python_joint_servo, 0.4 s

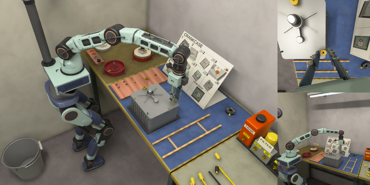R joints 53 58 -13 39 11 84 -165, 396 -566 136, 0 0 -100, 97 24 0, 33. Torso joints 333. Base. Camera -249 -1235 1061, 38 61 -70, 85 -53 0
arm.servo_j([0.919, 1.008, -0.227, 0.686, 0.191, 1.459, -2.878])
arm.gripper.move(0.033)
torso.move(0.333)
base.move(0.000, 0.000, 0.000)

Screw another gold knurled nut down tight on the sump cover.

arm.servo_j([0.900, 1.015, -0.285, 0.680, 0.239, 1.468, -2.448])
arm.gripper.move(0.014)
